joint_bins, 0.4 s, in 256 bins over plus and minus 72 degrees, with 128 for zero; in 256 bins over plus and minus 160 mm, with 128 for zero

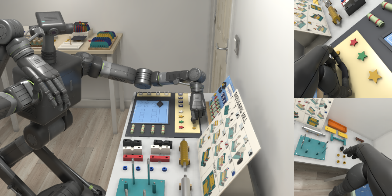R joints 128 63 -59 87 -95 115 -158, 427 -408 398, 0 0 -100, 100 0 0, 96, tips 15 -12 123, 21 106 124, 4 106 125, -13 107 122, -28 104 102. L joints 72 34 -34 52 80 -88 -62, 632 296 5, 0 0 -100, -38 93 0, 24, tips 16 -20 107, 16 -74 107, 6 -44 64, -10 -41 57, -22 -42 52. Torso joints 199. Base. Camera 1080 -1048 818, -42 80 -44, 89 45 -2

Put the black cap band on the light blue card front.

128 128 128 128 128 128 128 255 128 128 128 128 128 128 128 128 128 128 128 128 128 128 128 118 141 134 154 134 123 140 24 128 128 128 128 128 128 128 128 128 128 127 127 128 128 128 128 128 128 128
